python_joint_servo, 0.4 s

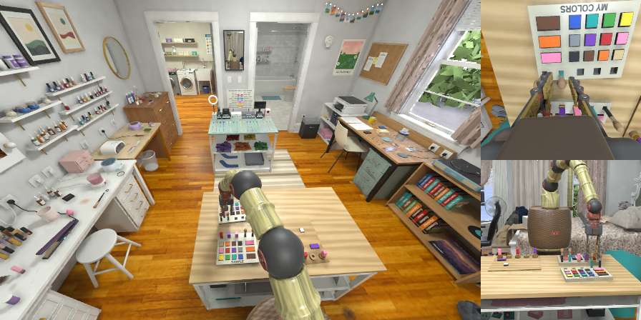R joints -7 52 23 66 0 40 14, 727 89 100, -1 0 -100, -12 -99 0, 35. Torso joints 387. Base. Camera 67 171 1091, 76 -20 -62, -25 -97 0
arm.servo_j([-0.127, 0.908, 0.396, 1.149, -0.002, 0.692, 0.252])
arm.gripper.move(0.035)
torso.move(0.387)
base.move(0.000, 0.000, 0.000)

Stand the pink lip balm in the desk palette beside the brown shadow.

arm.servo_j([-0.128, 0.879, 0.393, 1.164, -0.001, 0.708, 0.253])
